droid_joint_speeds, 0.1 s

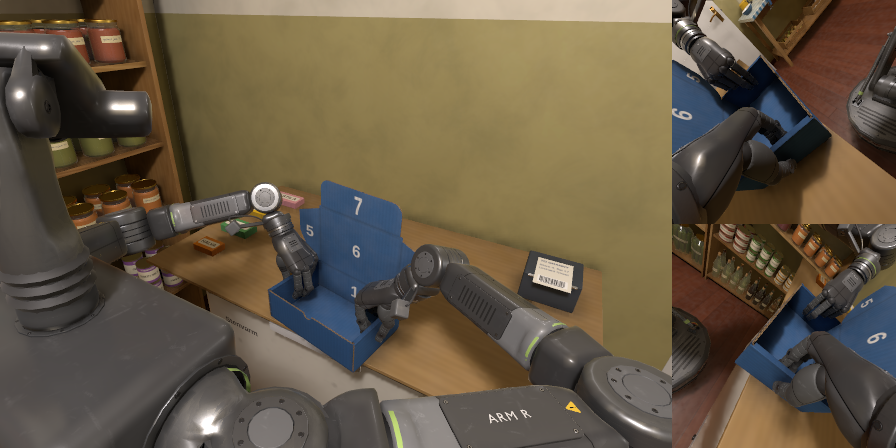R joints 89 55 -92 109 108 -55 -39, 419 -144 913, 0 0 -100, 9 100 0, 4, tips 14 34 125, 23 53 126, 6 52 125, -10 43 56, -22 42 51. L joints 72 33 -67 88 102 -79 -59, 463 72 900, 3 0 -100, 30 95 1, 13, tips 15 -30 125, 23 -57 124, 6 -58 123, -9 -43 53, -22 -42 51. Torso joints 268. Base. Camera -98 -350 1469, 76 43 -49, 49 -87 1

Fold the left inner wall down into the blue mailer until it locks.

[0.00, 0.00, 0.00, 0.00, 0.00, 0.00, 0.00, 1.00, 0.000, 0.000, 0.000, 0.000, 0.000, 0.000, 0.000, 0.000, 0.000, 0.000, 0.000, 0.000, 0.000, 0.000, 0.000, 0.00, 0.00, 0.00, 0.00, 0.00, 0.00, 0.00, 0.82, 0.000, 0.025, -0.007, 0.000, -0.027, -0.001, 0.000, 0.000, 0.000, 0.000, 0.000, 0.000, 0.000, 0.000, 0.000, 0.000, 0.000, 0.000, 0.00]
